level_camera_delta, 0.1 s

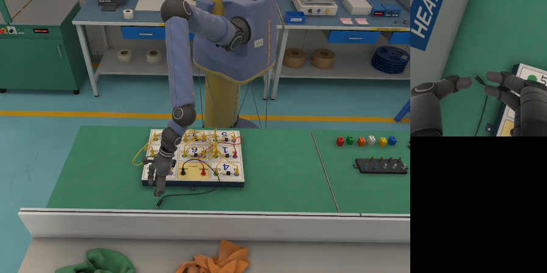R -189 1090 845, -30 93 -20, -26 12 96, 23, tips 0 -23 159, 15 22 160, -15 22 160. Base. Camera 1194, 1 68 73, 100 -2 0

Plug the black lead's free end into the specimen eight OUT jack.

R501505500483543487499t500500500i500500500m500500500
